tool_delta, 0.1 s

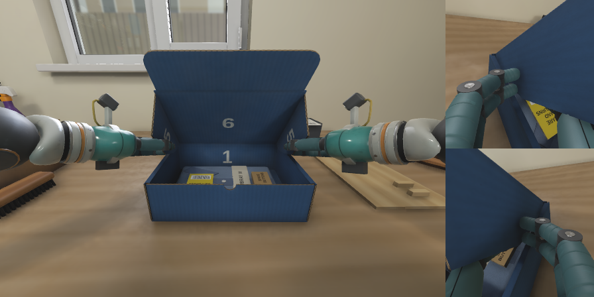R 155 141 358, -49 35 80, 87 22 43, 0, tips 0 -9 145, 12 8 145, -12 9 146. L -130 143 364, 52 34 78, 85 -22 -47, 3, tips 0 12 146, 12 -8 145, -12 -10 147. Base. Head 0 22. Camera 1006, 0 38 93, 100 0 0

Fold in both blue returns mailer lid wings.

R492499506503497502499t500528482i500478489m500477488 L499501503497498499505t500503500i500497500m500497500 B500500500
